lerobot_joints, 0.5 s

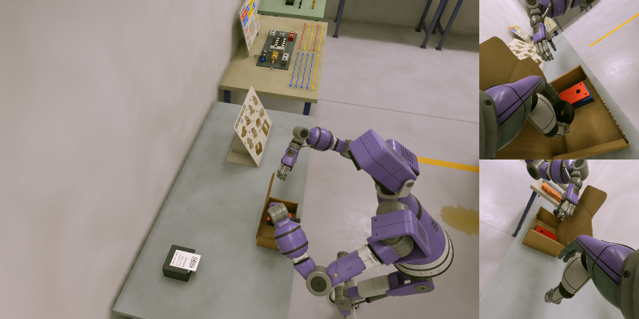R joints 61 52 -15 97 92 -84 -53, 501 -260 904, 8 10 -99, 29 95 12, 75, tips 15 2 124, 21 91 125, 4 92 125, -12 92 121. L joints 78 28 -37 101 73 -88 -31, 507 52 911, 4 1 -100, -17 99 0, 46, tips 15 -17 124, 21 -79 125, 4 -78 125, -13 -72 121. Torso joints 386. Base. Camera 472 976 2202, 16 -69 -71, -97 -24 2
{"right_j1.pos": 60.5, "right_j2.pos": 51.5, "right_j3.pos": -14.9, "right_j4.pos": 96.7, "right_j5.pos": 92.0, "right_j6.pos": -84.3, "right_j7.pos": -53.0, "right_grip.pos": 78, "right_thumb_x.pos": 15.3, "right_thumb_y.pos": 1.6, "right_thumb_z.pos": 124.4, "right_index_x.pos": 20.8, "right_index_y.pos": 91.2, "right_index_z.pos": 125.0, "right_middle_x.pos": 3.7, "right_middle_y.pos": 91.8, "right_middle_z.pos": 125.4, "right_ring_x.pos": -12.5, "right_ring_y.pos": 92.2, "right_ring_z.pos": 121.3, "left_j1.pos": 77.8, "left_j2.pos": 27.8, "left_j3.pos": -37.3, "left_j4.pos": 101.0, "left_j5.pos": 72.7, "left_j6.pos": -88.0, "left_j7.pos": -30.6, "left_grip.pos": 48, "left_thumb_x.pos": 14.5, "left_thumb_y.pos": -16.8, "left_thumb_z.pos": 124.1, "left_index_x.pos": 20.9, "left_index_y.pos": -79.1, "left_index_z.pos": 125.2, "left_middle_x.pos": 4.0, "left_middle_y.pos": -77.6, "left_middle_z.pos": 125.1, "left_ring_x.pos": -12.8, "left_ring_y.pos": -71.9, "left_ring_z.pos": 121.3, "t1.pos": 385.5, "forward.pos": 0.0, "left.pos": 0.0, "turn_left.pos": 0.0}

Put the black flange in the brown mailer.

{"right_j1.pos": 68.0, "right_j2.pos": 45.5, "right_j3.pos": -17.5, "right_j4.pos": 81.9, "right_j5.pos": 87.0, "right_j6.pos": -81.0, "right_j7.pos": -52.1, "right_grip.pos": 78, "right_thumb_x.pos": 15.2, "right_thumb_y.pos": 1.9, "right_thumb_z.pos": 124.4, "right_index_x.pos": 20.7, "right_index_y.pos": 91.3, "right_index_z.pos": 125.0, "right_middle_x.pos": 3.7, "right_middle_y.pos": 91.6, "right_middle_z.pos": 125.4, "right_ring_x.pos": -12.5, "right_ring_y.pos": 92.4, "right_ring_z.pos": 121.3, "left_j1.pos": 77.7, "left_j2.pos": 27.9, "left_j3.pos": -37.3, "left_j4.pos": 101.1, "left_j5.pos": 72.7, "left_j6.pos": -88.0, "left_j7.pos": -30.5, "left_grip.pos": 33, "left_thumb_x.pos": 17.8, "left_thumb_y.pos": -54.8, "left_thumb_z.pos": 112.1, "left_index_x.pos": 20.0, "left_index_y.pos": -53.2, "left_index_z.pos": 119.2, "left_middle_x.pos": 4.4, "left_middle_y.pos": -63.3, "left_middle_z.pos": 121.1, "left_ring_x.pos": -12.8, "left_ring_y.pos": -72.1, "left_ring_z.pos": 121.3, "t1.pos": 385.6, "forward.pos": 0.2, "left.pos": 0.1, "turn_left.pos": 0.0}
